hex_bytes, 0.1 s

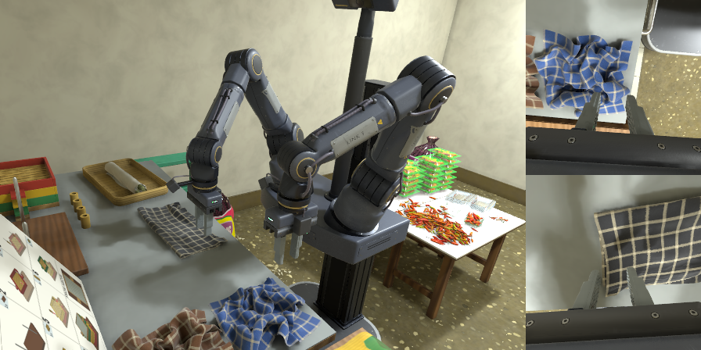R -124 545 887, 0 100 1, -60 -1 80, 36. L 88 477 683, 0 100 0, 81 0 59, 34. Base. Camera 1390, 3 39 92, 100 -7 0

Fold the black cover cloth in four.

8067F884E800800800ACF800800800800800800B19800800800
